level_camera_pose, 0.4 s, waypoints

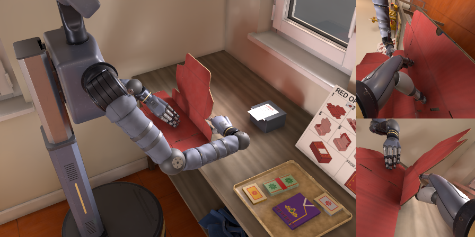R 103 1029 1183, -26 79 56, -34 -61 71, 0, tips 32 77 95, 29 110 121, 5 40 64, -9 38 59, -22 37 55. L -95 1037 1280, 51 81 29, -53 3 85, 96, tips 11 13 122, 17 -107 123, 4 -107 125, -13 -107 122, -28 -104 102. Base. Camera 1808, -3 63 78, 100 5 0
R526757546474579556466439571000t500500500i500500500m500500500r500500500l500500500 L476759570551581529447503585096t500500500i500500500m500500500r500500500l500500500 B500500500

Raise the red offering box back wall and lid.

R515755543479588544462452579000t501500500 L476762571560571538446500584091t510497502i509506503
